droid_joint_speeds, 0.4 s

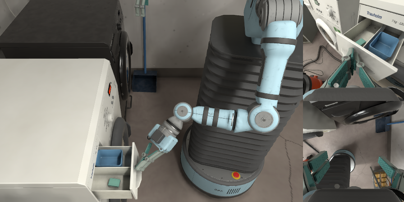R joints 70 0 46 0 -115 0, 552 -212 242, 0 0 -100, 0 -100 0, 120. L joints -10 35 96 -19 -61 74, 374 535 60, 49 67 -56, 81 -59 0, 0. Torso joints 327. Camera 247 922 785, 16 -68 -71, -97 -23 0

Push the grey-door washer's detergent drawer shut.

[-0.01, 0.00, 0.02, 0.00, -0.01, 0.00, 0.00, 0.73, -0.18, -0.77, 0.04, 0.25, -0.41, 1.00, 0.000]
